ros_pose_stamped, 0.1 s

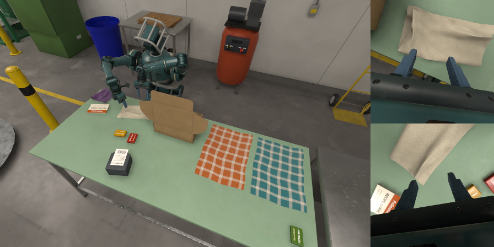R 529 -30 959, -12 4 -99, 35 94 0, 60. L 392 59 952, 28 9 -96, 25 -97 -1, 60. Base. Camera 1314 737 1857, -64 -23 -74, -36 93 2
right_pose: {position: {x: 0.5293, y: -0.0300, z: 0.9587}, orientation: {x: -0.178, y: -0.982, z: -0.011, w: 0.064}}
right_gripper: {position: 0.0601}
left_pose: {position: {x: 0.3919, y: 0.0591, z: 0.9515}, orientation: {x: -0.981, y: -0.122, z: -0.147, w: 0.025}}
left_gripper: {position: 0.0602}
base: {forward: 0.0000, left: 0.0000, turn_left: 0.000}

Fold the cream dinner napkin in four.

right_pose: {position: {x: 0.5258, y: -0.0009, z: 0.9507}, orientation: {x: -0.105, y: -0.992, z: -0.005, w: 0.073}}
left_pose: {position: {x: 0.3853, y: 0.0369, z: 0.9445}, orientation: {x: -0.980, y: -0.123, z: -0.156, w: 0.025}}
base: {forward: 0.0000, left: -0.0002, turn_left: 0.000}
